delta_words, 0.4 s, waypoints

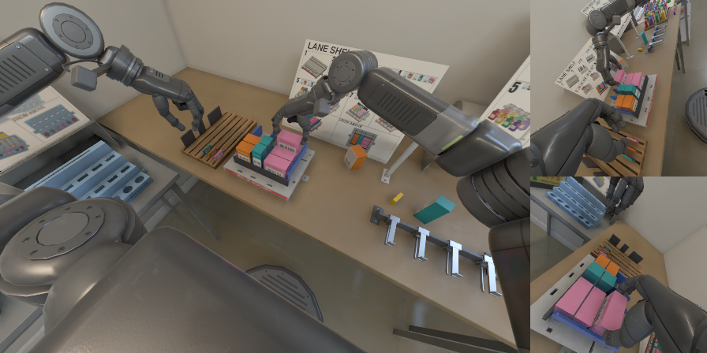R 65 363 398, -1 100 -1, -86 0 51, 66, tips 15 6 124, 23 87 125, 6 87 125, -10 42 56, -22 42 51. L -207 292 368, 0 100 0, -96 0 -27, 16, tips 14 -31 124, 24 -62 125, 6 -62 125, -10 -40 66, -22 -39 60. Base. Head 29 52. Camera 499, -2 82 57, 100 3 0

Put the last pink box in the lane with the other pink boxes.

R left 2 down 30 near 4 tipaway 0 close 15t500513500i500493500m500494500r500500500l501499501 L right 0 open 1t500500500m500500500r500500499l500500500 B500500500
